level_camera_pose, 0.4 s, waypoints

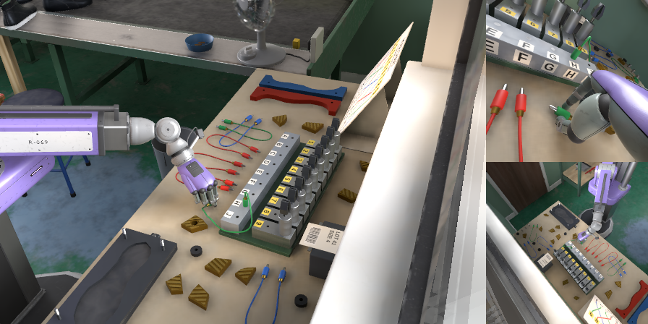R -131 948 1059, 12 99 2, 63 -6 -77, 0, tips 15 33 121, 16 61 122, 6 36 86, -9 31 78, -19 32 70. Base. Camera 962, -3 61 79, 100 4 0
R467737515512599502563494423000t500500500i500500500m500500500r500500500l500500500 B500500500

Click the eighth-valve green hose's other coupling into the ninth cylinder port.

R467738515512599502563494423004t500499500m499501500r500501500l500499500
